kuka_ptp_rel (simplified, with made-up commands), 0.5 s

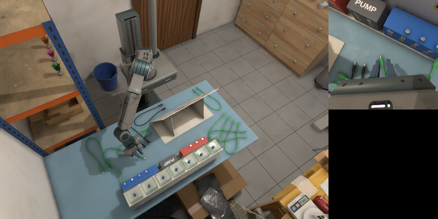R joints 27 51 -20 86 54 50 -110, 586 -327 69, 35 22 -91, 53 -84 0, 17. Torso joints 509. Base. Camera 1020 -444 1266, -45 29 -84, 52 85 2

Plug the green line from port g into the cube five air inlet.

PTP_REL {A1 0.25, A2 0.87, A3 0.75, A4 0.37, A5 0.31, A6 -0.99, A7 -1.31}
